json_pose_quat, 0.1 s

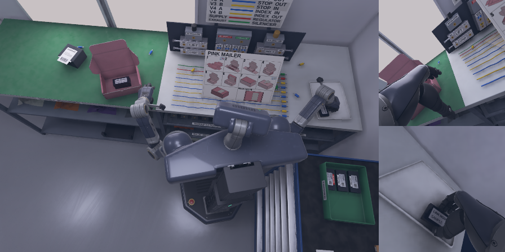R 276 -681 876, 0 1 -100, -5 -100 -1, 47, tips 14 11 124, 21 73 125, 4 73 125, -12 74 122, -27 75 109. L 448 312 989, 26 -6 -96, -94 20 -27, 96, tips 14 12 123, 21 -106 124, 4 -106 125, -12 -107 122, -28 -103 103. Base. Camera -228 205 2140, 38 -5 -92, -17 -99 -1
{"right": {"position": [0.276, -0.681, 0.876], "rotation": [0.004, -1.000, 0.023, -0.001], "gripper": 0.047, "thumb": [0.014, 0.011, 0.124], "index": [0.021, 0.073, 0.125], "middle": [0.004, 0.073, 0.125], "ring": [-0.012, 0.074, 0.122], "little": [-0.027, 0.075, 0.109]}, "left": {"position": [0.448, 0.312, 0.989], "rotation": [0.081, -0.625, 0.769, -0.106], "gripper": 0.096, "thumb": [0.014, 0.012, 0.123], "index": [0.021, -0.106, 0.124], "middle": [0.004, -0.106, 0.125], "ring": [-0.012, -0.107, 0.122], "little": [-0.028, -0.103, 0.103]}, "base": [0.000, 0.000, 0.000]}

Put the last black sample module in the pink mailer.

{"right": {"position": [0.275, -0.684, 0.869], "rotation": [0.000, -1.000, 0.024, 0.000], "gripper": 0.039, "thumb": [0.015, 0.023, 0.123], "index": [0.021, 0.068, 0.124], "middle": [0.004, 0.071, 0.125], "ring": [-0.012, 0.069, 0.122], "little": [-0.027, 0.070, 0.109]}, "left": {"position": [0.448, 0.309, 0.989], "rotation": [0.082, -0.625, 0.769, -0.106], "thumb": [0.015, 0.011, 0.123], "ring": [-0.013, -0.107, 0.122], "little": [-0.028, -0.104, 0.102]}}
